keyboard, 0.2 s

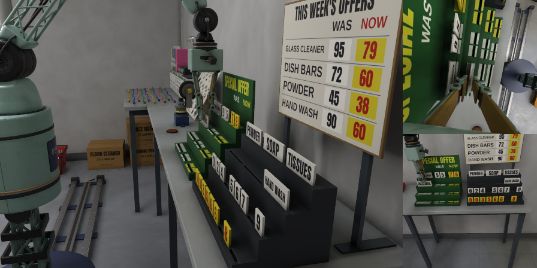R 13 255 1243, 0 100 0, -98 0 -21, 18. Camera 1245, 0 26 96, 100 0 0

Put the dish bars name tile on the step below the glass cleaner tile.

> z2
